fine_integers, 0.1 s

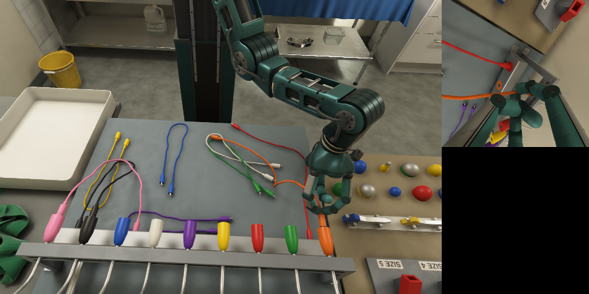R 537 300 999, 59 -2 -81, 81 -3 59, 16, tips 0 30 106, 8 5 148, -9 5 148. Base. Camera 780 68 1526, -61 0 -79, -3 100 3
53672,30004,99910,18876,18204,5954,1631,0,2972,10624,819,473,14817,-882,509,14814,0,0,0

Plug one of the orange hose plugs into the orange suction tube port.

53756,29996,99969,18873,18214,5950,2087,0,2961,10589,-1146,-707,13265,1073,-665,13273,-3,0,2
